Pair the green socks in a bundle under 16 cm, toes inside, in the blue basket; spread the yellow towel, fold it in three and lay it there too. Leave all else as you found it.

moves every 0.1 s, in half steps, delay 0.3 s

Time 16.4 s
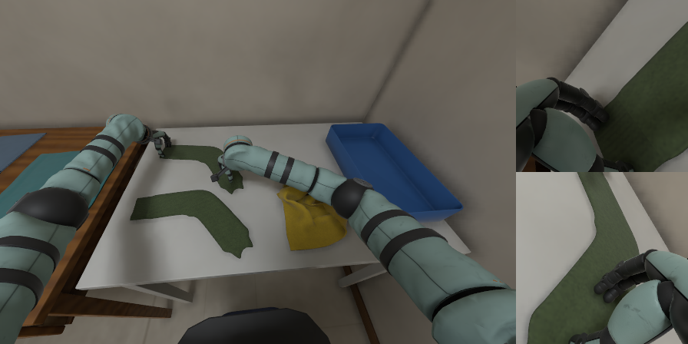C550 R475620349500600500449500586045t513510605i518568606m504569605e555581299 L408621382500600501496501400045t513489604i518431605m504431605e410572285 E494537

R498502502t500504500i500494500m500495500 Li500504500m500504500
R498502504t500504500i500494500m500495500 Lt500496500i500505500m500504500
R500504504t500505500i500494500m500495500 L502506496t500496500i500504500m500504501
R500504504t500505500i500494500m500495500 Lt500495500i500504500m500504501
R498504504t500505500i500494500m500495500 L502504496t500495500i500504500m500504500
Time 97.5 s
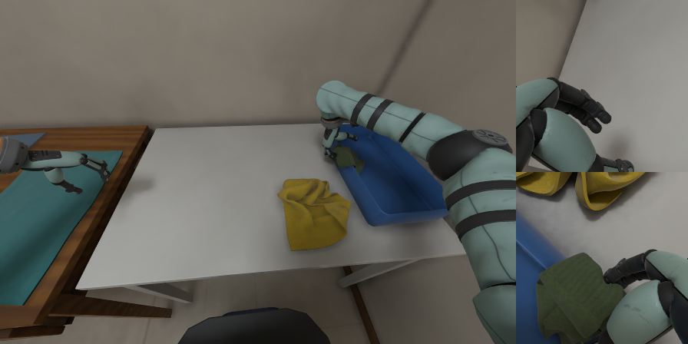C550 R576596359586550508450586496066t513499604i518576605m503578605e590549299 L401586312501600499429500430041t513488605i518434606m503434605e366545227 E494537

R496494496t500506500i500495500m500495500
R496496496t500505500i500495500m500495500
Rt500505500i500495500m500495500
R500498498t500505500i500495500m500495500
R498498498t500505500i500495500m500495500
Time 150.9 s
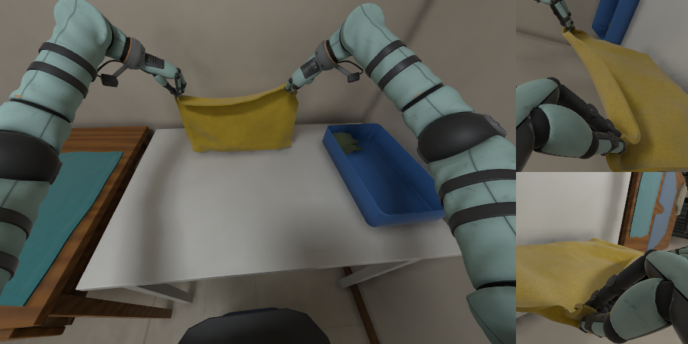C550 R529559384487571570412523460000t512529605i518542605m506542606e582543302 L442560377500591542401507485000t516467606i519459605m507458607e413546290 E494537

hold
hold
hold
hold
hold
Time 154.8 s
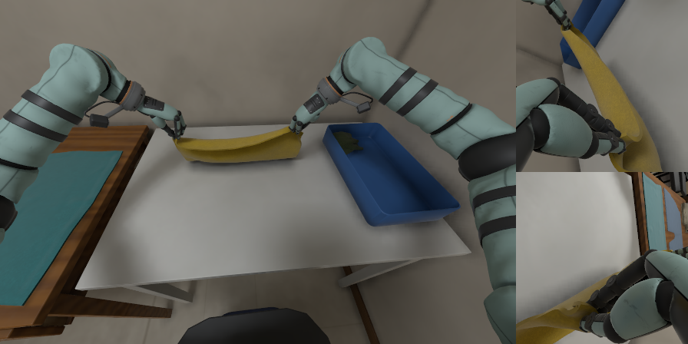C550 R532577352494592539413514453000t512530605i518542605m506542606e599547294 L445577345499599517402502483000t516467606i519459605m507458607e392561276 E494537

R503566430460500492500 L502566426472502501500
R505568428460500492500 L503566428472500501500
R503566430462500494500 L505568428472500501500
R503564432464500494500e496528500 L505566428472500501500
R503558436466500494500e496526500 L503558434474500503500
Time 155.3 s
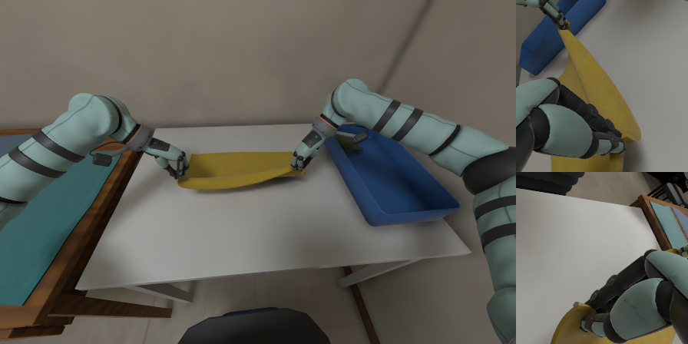C550 R534595331502600504413503450000t513530605i518542605m506542606e602552291 L447595323498600492401497483000t516467606i519459605m507458607e385567267 E494537

R503550444470500495500i498485493e496528498 L503548442478500503500
R504532460480500497500t501513495i499494497m497498497 L502532456486500501500t498486494i499504498m497502497
R503512472490500498500t500496499i500510501m498511500 L501512472494500500500t497505499i500486502m496488500
R499500480t500484500i500521500m498518500 L501500482t497519499i500478501m497478499
R499494484t500482500i499521500m499521499 L501494484t498521498i499479500m498479499
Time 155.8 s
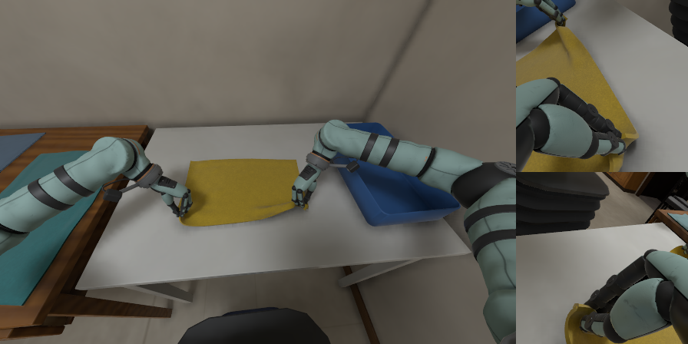C550 R535613311509595469413492451000t513530605i518543606m506542606e603561290 L449613303497595468402492485000t516467606i519459605m507458607e381575259 E494537

R503486478t500485500i500517499 L501488478t499518499i499484498m499485499
R501478470t500493500i500507499m500508499 L501480472t500508499i499493499m500494500
R492472464500502500500m500502500 L501472472
R480470465502504500500 L501468478502500498500
R453474474506508500500t500501500 L498472506504500498500
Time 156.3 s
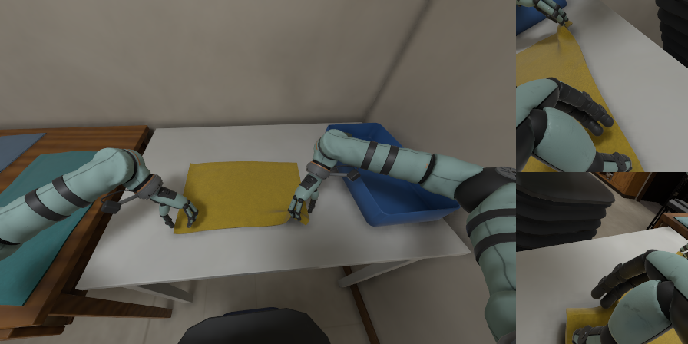C550 R536613306510594467413492451036t512515605i518564606m504564605e605560288 L449613298497594466402492485036t513485605i518437606m503436605e380574257 E494537

R425480486508512500500 L494480536508500498500
R406484496510514502500 L493486558510500498500
R394486499512516501500 L493488570512500497500
R390486499512518501500 L491486572514500495500
R390486497512520501500e432496541 L493486570514500495500
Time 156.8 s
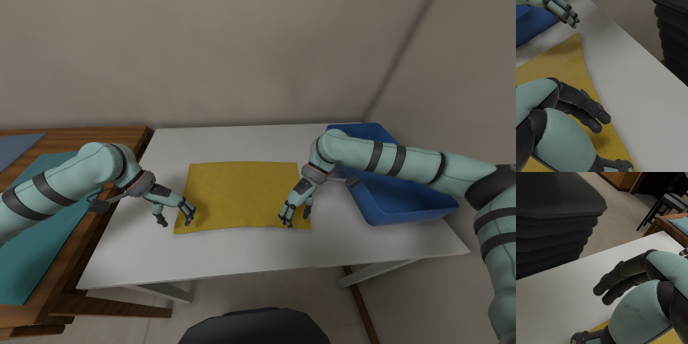C550 R526607299508595471410494456040t512513605i518566605m504566605e605558289 L448607299498595470401493484041t513487604i518434605m503434606e378571257 E494537

R390486497514518501500 L493486570514500497500
R392486497514518503500 L493486570514500497500
R392488497514518503500 L493488570514500497500
R394492499514518501500 L493492570514500497500
R402498499512516501500 L495500564514500497500
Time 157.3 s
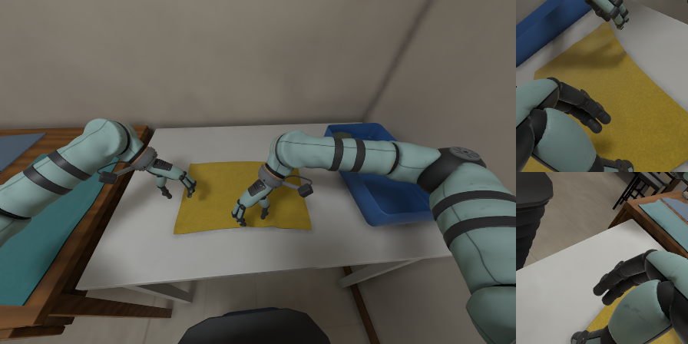C550 R496604298504598480404498471040t512513605i518566605m504566605e586558300 L446604319501598480401498484041t513487604i518434605m504434606e384571265 E494537

R410506498512516503500 L495506558514500497500
R418512500512514503500 L497512554512500499500
R424516500512514501500 L496516550512500499500
R426518500510514502500 L498516548512500497500
R430516499510512502500 L498516546510498500500
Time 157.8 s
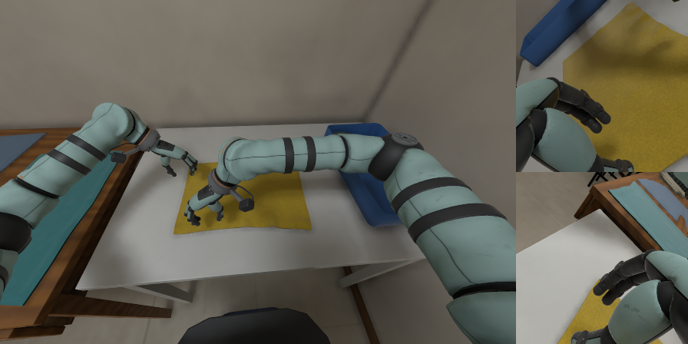C550 R468604297501600490401500486040t512513605i518566605m504566605e563556305 L443604338505600491401503485041t513487604i518434605m504434606e393572274 E494537

R446512499508510502500 L498512534508498500500
R466508498506506502500 L499508522
R484502499
L502498500502500502500
L502496498
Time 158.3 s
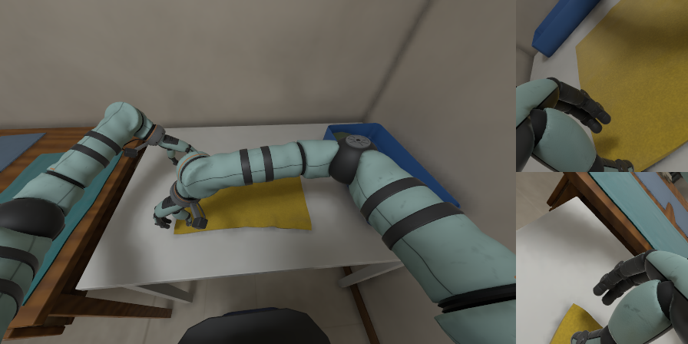C550 R448609297500600498400500497040t512513605i518566605m504566605e543557304 L442609352506600499401506484041t513487604i518434605m504434606e403573280 E494537

hold
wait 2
R504498500 L502496498
L502496500
hold
hold
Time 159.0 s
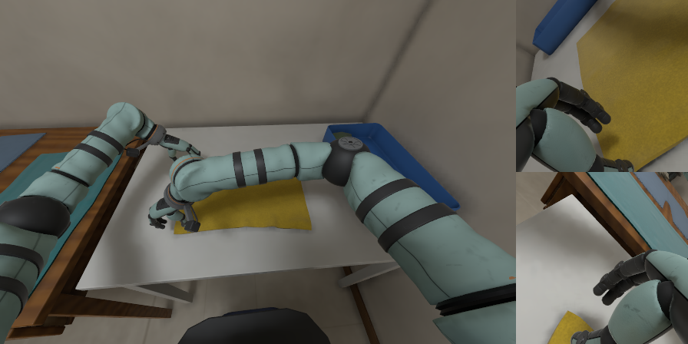C550 R446610297499600499400499498040t512513605i518566605m504566605e543558304 L441610353506600500401506485041t513487604i518434605m504434606e403573281 E494537

hold
R500500502502502500500 L504500500500490500500
R500504506 L504504506502480500500
R498508510500504500500 L502506508502470500500
R497512512500504500500 L502510510500466500500
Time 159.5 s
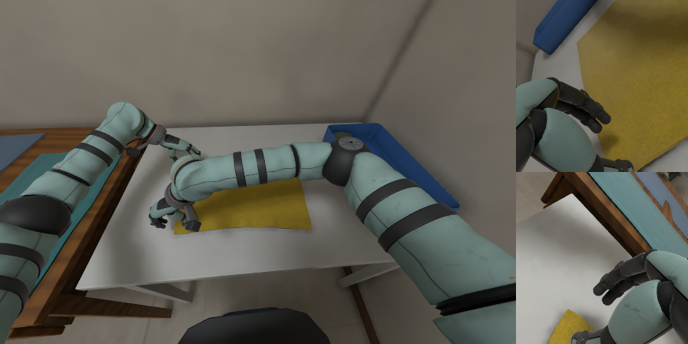C550 R446610297499600500400499498040t512513605i518566605m504566605e543558304 L442610353506600500402506484041t513487604i518434605m504434606e403573281 E494537

R498516510502502500500 L504514510500470500500
R500522508502502500500 L504522506500476500500
R500532502 L504532502502486500500
R502538500 L502536498
R502526498 L502526498
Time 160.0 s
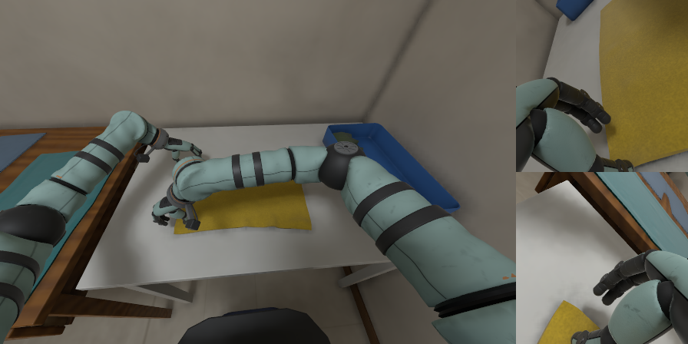C550 R445615301500600500400500501040t512513605i518566605m504566605e541561303 L442615357505600502410506456041t513487604i518434605m504434606e400577277 E494537

R502510498t500503500i500497500m500497500 L502510498t500497500i500503500m500503500
R506502498t500505500i500495500m500495500 L504500498t500494500i500505500m500506500
R506502498m500495500 L506500500i500505500
R506502498t501505500i500495500m500495500 L506500502t500495500i500505500m500506500
R508502500t501505500i500496500m500495500 Lt500496500i500505500m500506500
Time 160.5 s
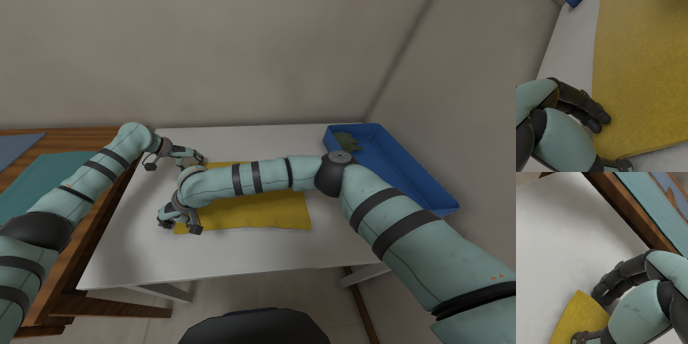C550 R445621301500600501400500501038t512514605i518565605m504564605e541565302 L442621357505600503411506454038t513486604i517435605m504435606e401580277 E494537

R508502500i500496500m500495500 L504500500i500505500m500506500
R506502498t501504500i500496500m500495500 L506500500t500496500i500505500m500506500
R506502498t500504500i500496500m500495500 L506498502t500496500i500505500m500506500
R508502498t500504500i500496500m500495500 L506498502t500496500i500505500m500506500
R508502498t501504500i500496500m500495500 L504500500t500496500i500505500m500506500
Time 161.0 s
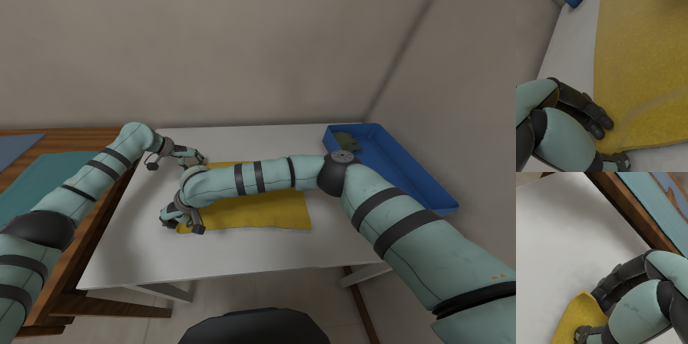C550 R447621301500600501400500501025t512519604i518558605m504557605e542564303 L443621358505600503411506454025t513480604i517443605m504444605e402580278 E494537

R506502498t501504500i500496500m500495500 L504500500t500496500i500505500m500506500
R506502498t501504500i500496500m500495500 L504500500t500495500i500506500m500506500
R508502498i500495500m500494500 L506500500t500495500i500506500m500506500
R508502498t500504500i500495500m500494499 L506500500t500495500i500506500m500506500
R506502498t500504500i500495500m500494499 L504500500t500494500i500507500m500506500
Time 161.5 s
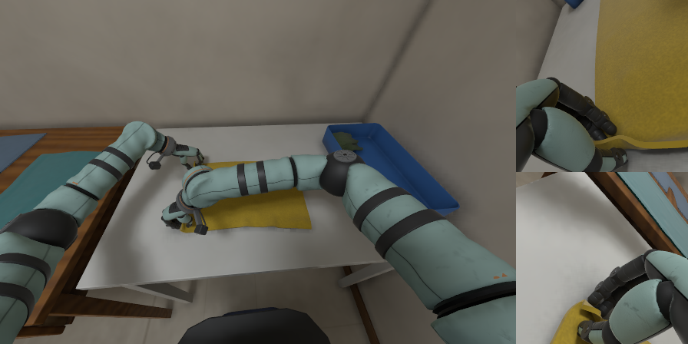C550 R448621301500600501400500501013t512525604i518551605m504549606e543565303 L445621359505600503411506454011t513475605i517451606m504452606e403580278 E494537

Ri500495500m500493499 L504500500t500493499i500507498m500506499
R504502498t501504500i500495500 Lt500497499i500508498m500505499
Rt501505500i500494499m500493499 Lt501489497i500507498m500504498
Ri500493498m500497498 Lt502481494i499508497m501506497
Rt501504499i500496499m500495498 Lt503476491i498511495m501508496
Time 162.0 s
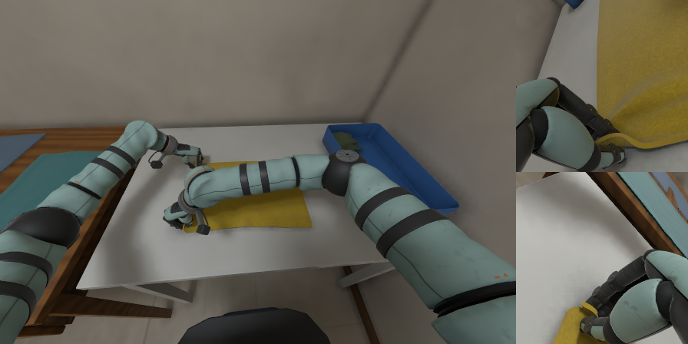C550 R449621301500600501400500501004t512528604i518546606m503544606e544565303 L446620359505600503411506454002t512473605i517459605m503459606e404579279 E494537

Rt502512496i499492497m501492496
Rt503519493i498488495m501489495
Rt503522492i498486494 Lt502477491
hold
R510494500500500504500m502489494 L508492500498498502500
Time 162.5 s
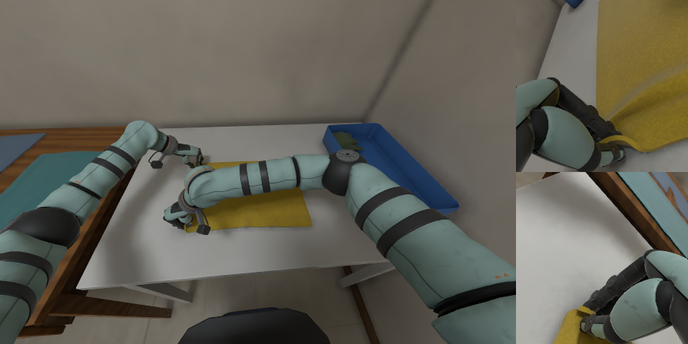C550 R449620301500600501400500501001t512529605i518541605m503544607e545564303 L446621359505600503411506454000t513471605i519462604m504459606e404579279 E494537

R520482501498500506500 L516478499498498506500
R534462500498500510500t503522492i500487494 L532458500498500510500
R550442500499500512500 L548440502499500514500
R566438499499498516500e584478504 L564436501497498518500
R578444500499498520500i500487494 L576442500497498522500
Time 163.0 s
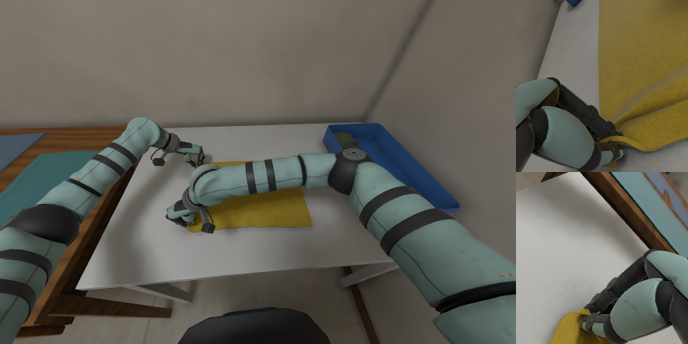C550 R452618301497600500400497501000t511530605i516540605m502540606e548564303 L448618359502600502411503454000t513471605i519462604m504459606e405578279 E494537

R588460502497498522500 L584458502497498526500
R594478501497498524500 L590474504497498528500
R594500502497498526500t503521492 L590496504499498528500
R588518502499498524500 L588516504499498528500
R578532500499498520500 L576528502499500524500
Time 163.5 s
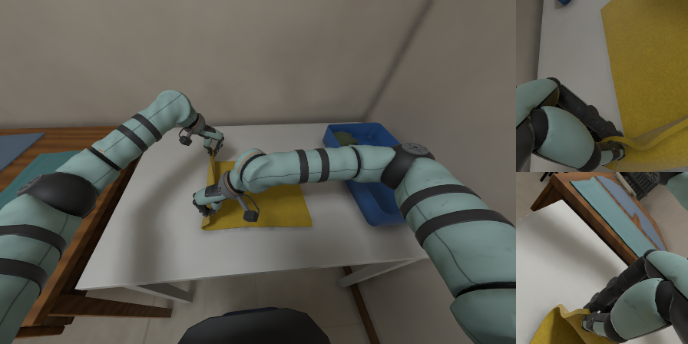C550 R471604303478598498402478500000t511531605i517540605m502540606e573560303 L466604361482598498414483453000t513471605i519462604m504459606e415566289 E494537

R566538499499498516500m503491496 L564534501501500518500
R548532498498500510500t503514494i499493497m502496498 L546532500500500510500t501484494i497505497m499503497
R532522498t502498499i500509501m501510500 L530522499t500500499i499491502m499489500
R518510499500500496500t501485500i500521502m500522501 L520508497502500498500t500514500i501475503m499477500
R510500498500500490500t501481500i501523501m500521500 L512500495502500492500t501517500i500475502
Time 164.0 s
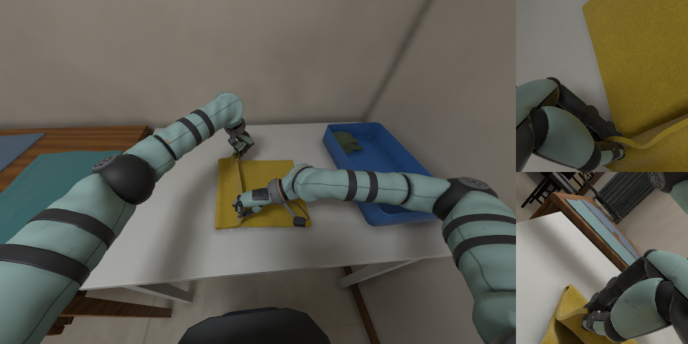C550 R492611304460592497408460499000t512531605i517540605m502540606e598570290 L486611363461592496420464453000t513471605i519462604m504459606e442561294 E494537

R512492497501500486500i501520499m501516499 L512492495501500486500t501516499i499477498m501484499
R516486499501498482500t500492500i500510499m502509499 L514486497501502482500t500508499i499489497
R522478499501498476500i500504499m501504499 L520478497501502476500t500502500i499496499
R530474501501500472500 L524472495501502470500m500499500
R542472508501500472500 L515470483501508470500
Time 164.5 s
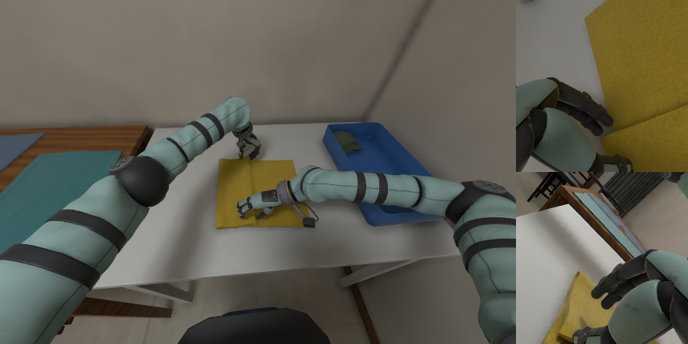C550 R498613305466594497406466499037t512514605i518564606m503563606e603569287 L492612364467594496418469452037t513486604i518436606m503436605e449561294 E494537

R555472515501500474500 L504470468501514472500
R569474529501500480500 L488472449501520478500e426526494
R582478538501502488500 L473474431499526484500e417526488
R588480546500502492500 L466476422497528488500e421526484
R588482550500502494500 L468480417498528490500
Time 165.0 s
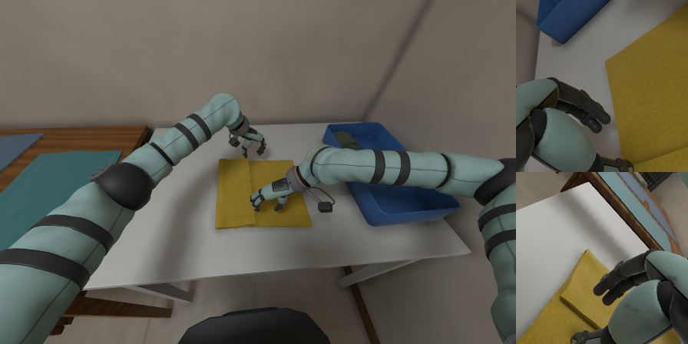C550 R511607308489599499401489499040t512513605i518566605m503566605e605555288 L498606360491600500409492459040t513487605i517434605m504435605e439565294 E494537

R573488561 L486484417498524492500
R556492573500500496500 L508490416496520494500
R536496584 L534498414496512496500
R518500593e458514542 L554504413
R509504598e444516551 L566506413498502500500
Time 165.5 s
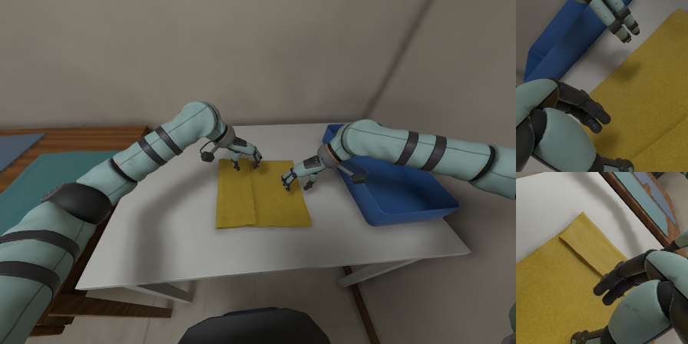C550 R533603325495600499400495500040t512513605i518566605m503566605e614550281 L493601339501600501402501482040t513487605i517434605m504435605e418572288 E494537

R507504600 L568506413
R505506594 L568508419
R500506584 L569508427
R495512562 L571512445
R490516539 L572516464
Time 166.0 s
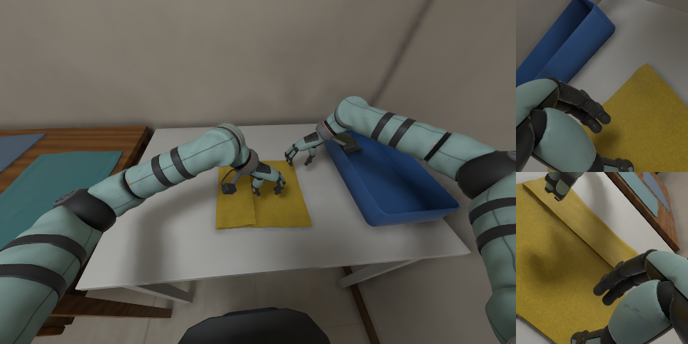C550 R537604354495600498400495500040t512513605i518566605m503566605e597555294 L513603314502600500401502485040t513487605i517434605m504435605e422577288 E494537

R487518519 L569518483
R484520503 L562518495
R486516497e488522503 L548514500
R490508496e490518502 L532510500
R494504498e490508502 L514504501
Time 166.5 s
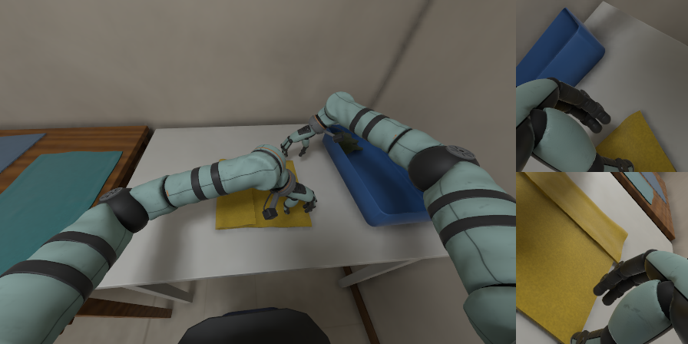C550 R535609364496600499400496500040t512513605i518566605m503566605e586558299 L531608306502600499401502486040t513487605i517434605m504435605e435578289 E494537

R496498498e490502502
hold
hold
hold
hold
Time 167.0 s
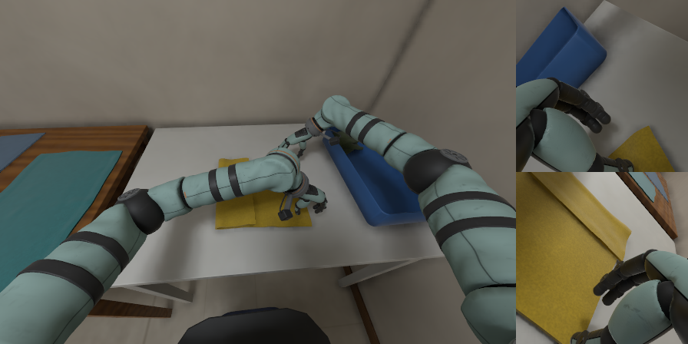C550 R533611364496600499400496500040t512513605i518566605m503566605e585561299 L537610307502600500401502486040t513487605i517434605m504435605e443579289 E494537

R496496496
R494496496 L496498498
hold
hold
L498496498
hold
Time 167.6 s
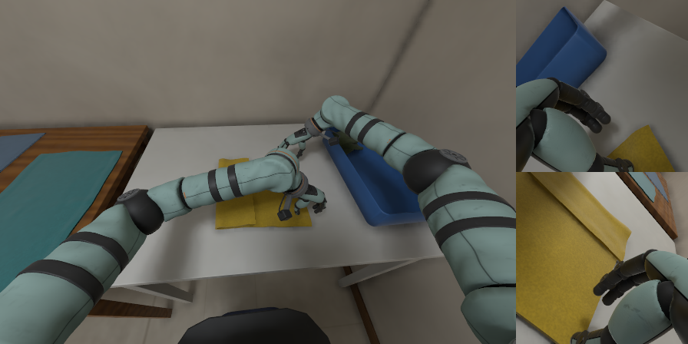C550 R533611364496600499400496500040t512513605i518566605m503566605e585561299 L537610307502600500401502486040t513487605i517434605m504435605e443579289 E494537

R498498496502504500500 L498500498
R500504494502510500500 L500508498
R502514492500518500500 L500518498
R500524492500528500500 L502528498
R502530492500534500500 L502532496
R502530490502534500500 L502532496502500498500
R500522492502528500500 L500526498
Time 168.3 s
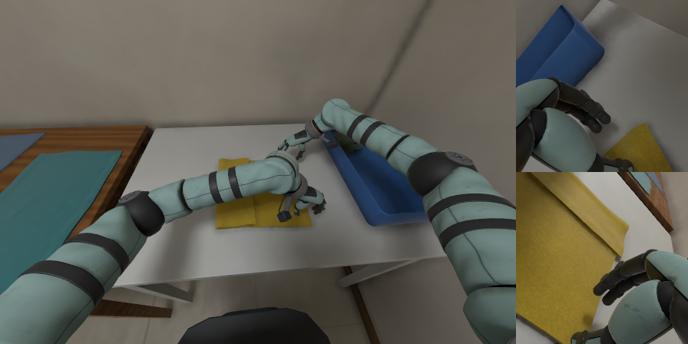C550 R533614363496600500401496511040t512513605i518566605m503566605e590562297 L537613307502600500401502486040t513487605i517434605m504435605e443582288 E494537

R498512494500516500500 L498514496
R496504496500506500500t500506500i500496500m500496500 L498504496t500495500i500505500m500504500
R496500498i500495500m500495500 L496502498t500495500m500505500
R496500500t500506500 L494502498i500505500
R494500500t500505500i500495500m500496500 L494502498t500495500i500505500m500505500
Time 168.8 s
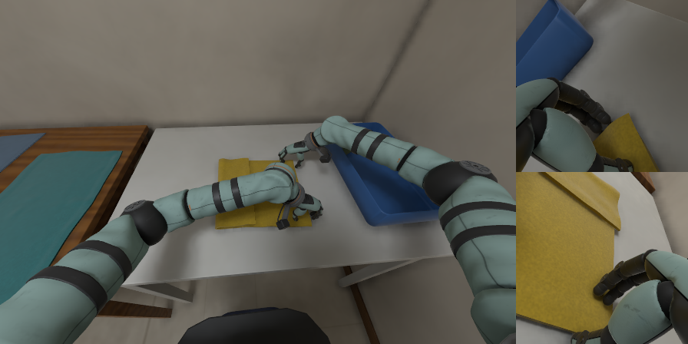C550 R533620362496600502406496534040t512513605i518566605m503566605e595563294 L537620307503600501401503486040t513487605i517434605m504435605e443585286 E494537

R494500500t500505500i500496500m500496500 L494502498t500495500i500505500m500505500
R494500500i500496500m500496500 L494502498i500506500e496510494
R496500500t500505499i500496500m500496500 L494502498t501495500i500506500m500505500e496510494
R496500500t500505500i500496501m500496501 L492502498t500495500i500506500m500505500e496506496
R496500500i500496501m500496501 L492502498t500495500i500506500m500505500
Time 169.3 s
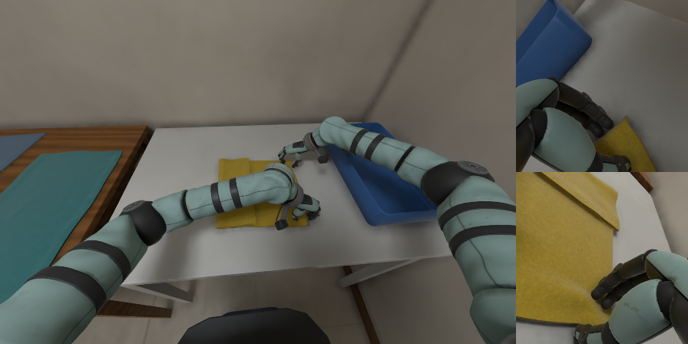C550 R532620363496600502406496534026t513520605i518560605m503559605e594564295 L537620307503600501401503486028t512482605i517442605m504442605e442586286 E494537

R496500500t500504500i500495500m500496500 L494502498t500495500i500506500m500505500
R494500500t500505500i500493500m500495500 L494502498t500495500i500506500m500505500
R494500500t500506500i500493500m500495500 L494502498t501495500i500506500m500505500
R496500500i500493499m500495500 L494502498t500494500i500507500m500505500
R496502500t500506499i500492499m500495500 L494502498t500494500i500507499m500506500
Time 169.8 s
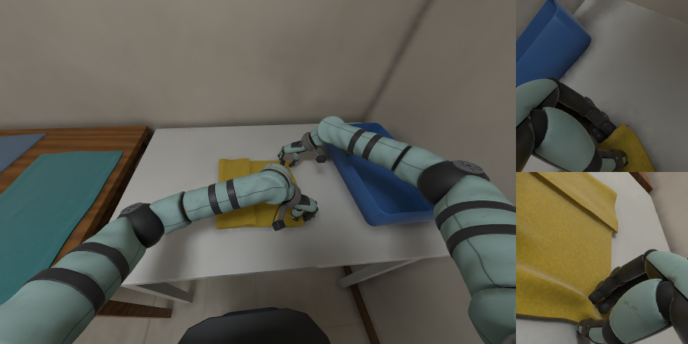C550 R531620363496600502406496534014t513526605i518553606m503553605e593564296 L535621307503600501401503486013t512476605i517451606m504449605e441587286 E494537

Rt500507499i500493499m500495500 L494502498t500493499i500509497m500506499
R498500498t500506499m500495500 Lt501498499i500504499m500507499
Rt500503499i500498499m500494500 Li500504499m500508499
R498502498i500499499m500494499
Rm500493499 Lt501493498i499506498m500503498
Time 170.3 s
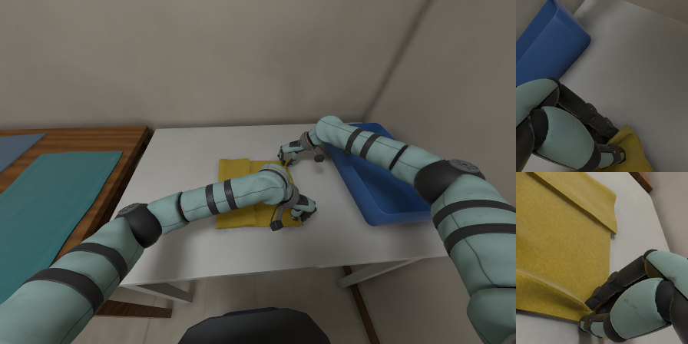C550 R530620364496600502406496534004t513529606i518546606m503546606e592564296 L534621307503600501401503486006t512473605i518455606m504454606e440587286 E494537

Rt500510497i499494498m500497498 Lt502484496i499510496m500504496
Rt501518494i499490496m501496497 Lt502477493i498514494m501506496
Rt502524491i499486494m501494496 Lt503476492i498515494m501507496
Rt502524491i499486494
Li500516493
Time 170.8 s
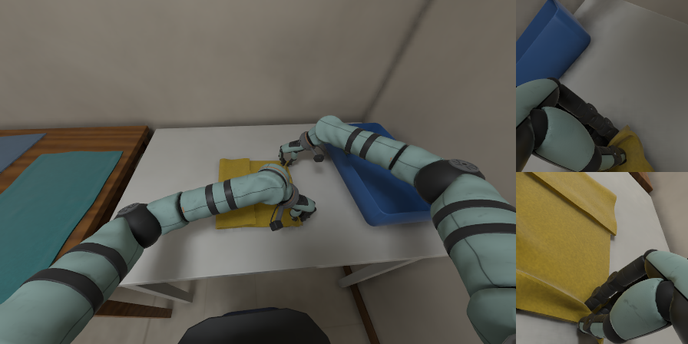C550 R529620364496600502406496534003t513528605i518546606m503542606e591564297 L534621307503600501401503486005t512474605i518456606m503457606e440587286 E494537

Lt502478492m500509496
Li495512494
Li496514494
R498498498 L496498500
R488484499500500498500 L486484499500500498500
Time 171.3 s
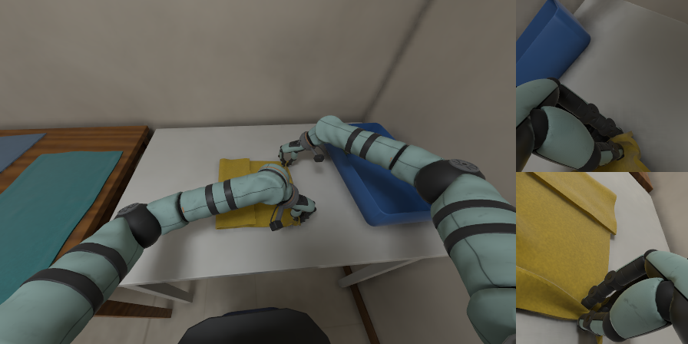C550 R530620364496600502406496534001t515530605i521544605m504543605e592564296 L534621307503600501401503486000t512470605i520458605m504457606e440587286 E494537

R474464499500500496500 L472464499500500494500
R458440498500500494500 L456440500500500492500m501509495
R446424499500500492500 L444426497500502490500
R434428497500498490500e451452528 L432428497499502486500
R422440500498498490500e437456529 L422440498499500484500
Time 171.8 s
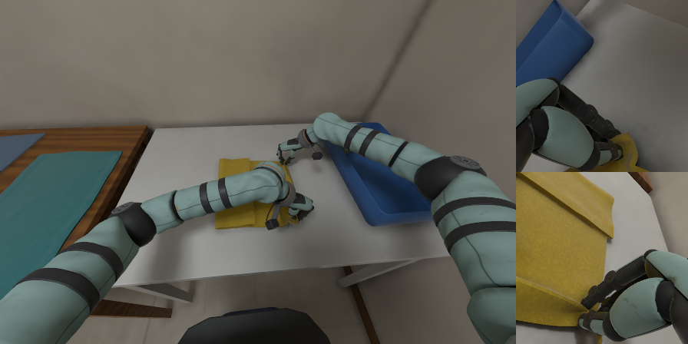C550 R527617364498600502406497535001t515530605i522544605m504543605e590561297 L531617307505600501401505486000t511470605i518458605m503457606e436586285 E494537

R412454500498500490500 L412454500499500482500
R408466500499500488500 L406468501497500480500
R406486501501500488500 L404488499497500478500e409528440
R406508499501500488500 L406508499499500478500e418540426
R414526498499500488500 L414528498499500480500e432542423
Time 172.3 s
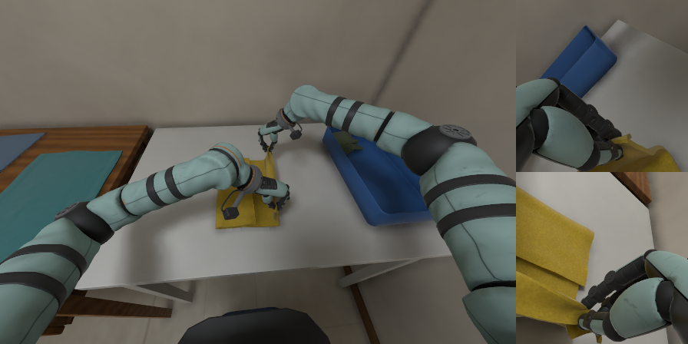C550 R508600363507600500406506534001t515530605i522544605m504543605e577549303 L512600306518598502403519486000t512470605i518458605m505457606e415582283 E494537

R426540498500500490500 L424540500499500484500e446540424
R438548499502498494500i495488495 L436550501499500488500
R452550498502498496500m500494497 L450552498500500492500
R466540498502500498500t499514494i497495497m500501498 L464538498t502488495i499506497m499502497
R476524497t499497498i499511500m500514500 L474522499t501504499i500488501m499488499
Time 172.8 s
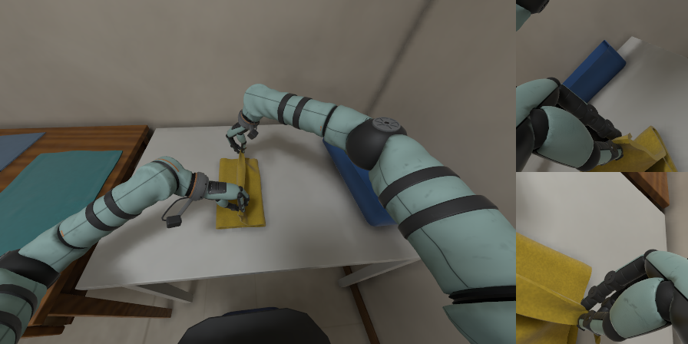C550 R483605363519598500408518534001t515529605i521543605m504542605e546551305 L487605305538592501409538486000t512470605i518458605m505457606e393594259 E494537

R484508497502500502500t499485499i499518500m501519500 L484508499500502506500t501516500i500479500m499482499
R490498496500500504500t499482500i499522500m501517501 L490498498500502510500t501519500i499479500m500484499
R490492496500500506500m500513500 L490490498499500514500i499484499m500486500
R486488497502500508500t500493500i500507500 L486486499499500518500t500507500i499493499m500493500
R478478497501500512500 L480478497501500524500
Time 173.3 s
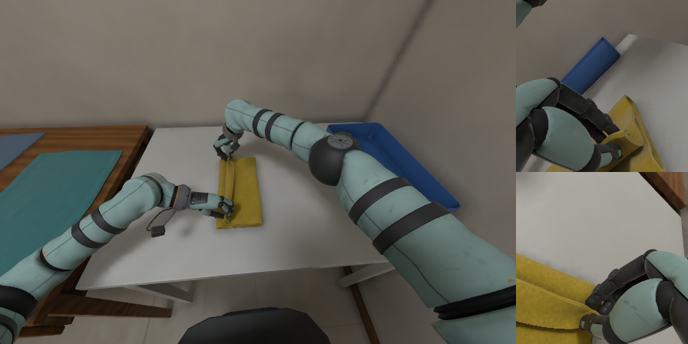C550 R475613363520598500408519534012t513527604i518551605m503553605e536555302 L479613305539592501409539486012t512473604i519449606m504448605e390596253 E494537

R472470495501500516500m500501500 L472470499502500532500
R478468493501506516500 L464466502500502532500
R488470495501514514500t500498500i500502500m500502500 L460462508499502526500
R506472498500524510500t500493500i500507500m500508500 L457462516501500518500
R520474497500532506500t500492500i500508500m500509500e547470512 L453460522500500510500
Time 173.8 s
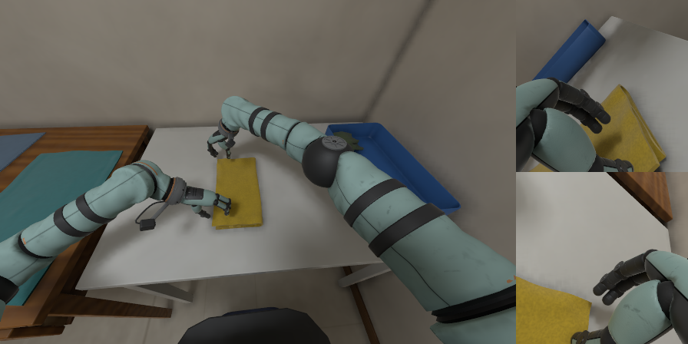C550 R469609363511599500406510534040t512513604i518566605m503566605e533555301 L473609305520598501403520486041t512487604i518434605m504435605e386585258 E494537

R526476495498536504500 L453460522500500506500
R526478495498538504500 L451462522500498506500
R524486495498538504500 L447468527500492506500
R524492497498538502500 L443474529500484504500
R524500497496538498500 L439480529500476502500
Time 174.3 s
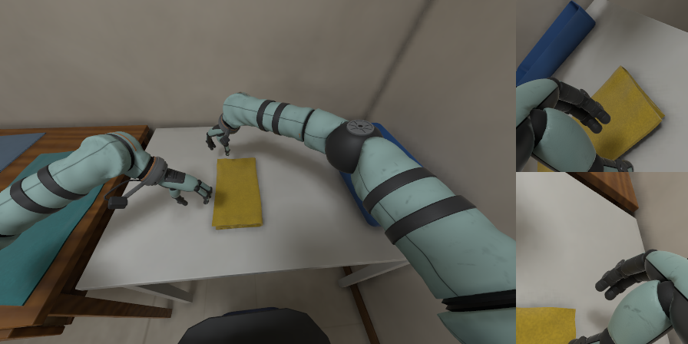C550 R470602363502600498419503559056t512505604i518574606m503574605e546546305 L457599310504600500401504486041t512487605i518434605m504435605e380569260 E494537

R522508497496538496500 L437484531500470502500
R520510497496538496500 L437486531498466502500
R520512497496538498500 L437486531500466502500
R520510497496538498500 L435486531500468502500
R522512495496536496500e480490497 L435486531500468502500
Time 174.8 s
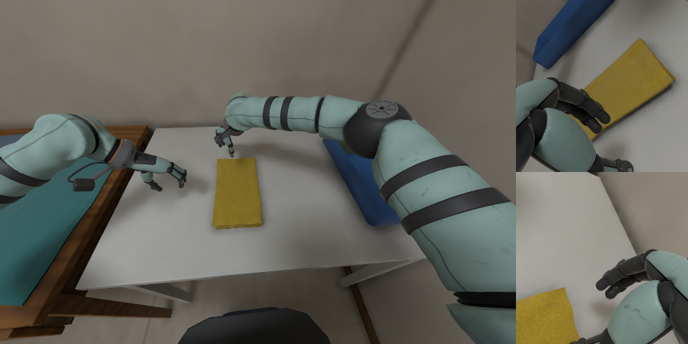C550 R476603363501600495446505584057t512505604i518574606m503575605e548539305 L440593318502600500406502466041t512487605i518434605m504435605e375562253 E494537

R522512497496536496500 L437486531500468504500
R520510497496536496500 L439486529500468504500
R516506497498530498500 L451488524500474502500
R512504497500522498500 L467490516500482500500
L482492507500490502500
